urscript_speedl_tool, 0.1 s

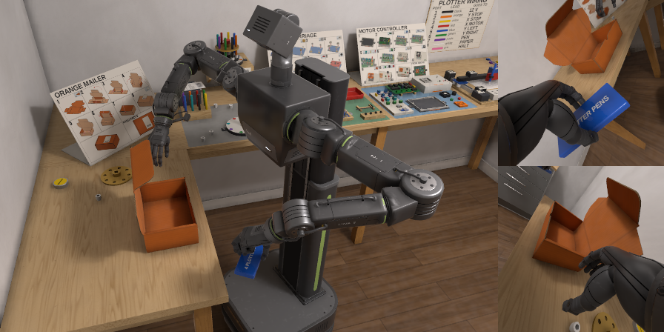R -297 816 1201, -2 99 -14, -19 -14 -97, 60, tips 13 3 104, 18 75 105, 3 76 105, -10 76 102, -23 77 91. L 11 802 749, -10 99 3, 95 10 -31, 47, tips 13 -7 105, 20 -67 105, 5 -66 105, -9 -36 47, -18 -35 43. Base. Camera 1769, 0 57 82, 100 -1 0

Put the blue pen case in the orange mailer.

speedl(in_tool([0.000, 0.000, 0.000, 0.00, 0.00, 0.00]), a=5) # right
rq_move(65) # right
set_thumb([0.000, 0.000, 0.000]) # right
set_index([0.000, 0.000, 0.000]) # right
set_middle([0.000, 0.000, 0.000]) # right
set_ring([0.000, 0.000, 0.000]) # right
set_little([0.000, 0.000, 0.000]) # right
speedl(in_tool([0.073, -0.205, 0.021, -0.06, -0.02, 0.61]), a=5) # left
rq_move(152) # left
set_thumb([0.000, 0.000, 0.000]) # left
set_index([0.000, 0.000, 0.000]) # left
set_middle([0.000, 0.000, 0.000]) # left
set_ring([0.000, 0.000, 0.000]) # left
set_little([0.000, 0.000, 0.000]) # left
set_base([0.000, 0.000, 0.00])
